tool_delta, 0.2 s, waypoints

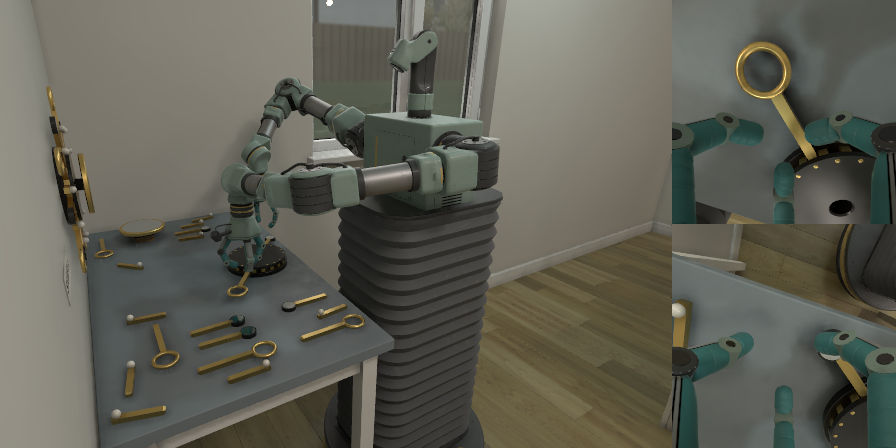R -259 506 1361, -1 100 4, 32 4 -95, 60, tips 0 -38 146, 33 19 146, -33 19 146. L -241 509 1022, 0 100 -6, -100 0 8, 38, tips 0 27 133, 23 -13 132, -23 -13 132. Base. Camera 1404, 0 35 94, 100 -1 0

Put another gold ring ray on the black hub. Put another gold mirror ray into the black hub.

R471445502498500493501t500499500i500500500m500500500 L500500492500500500499t500500500i500500500m500500500 B500500500
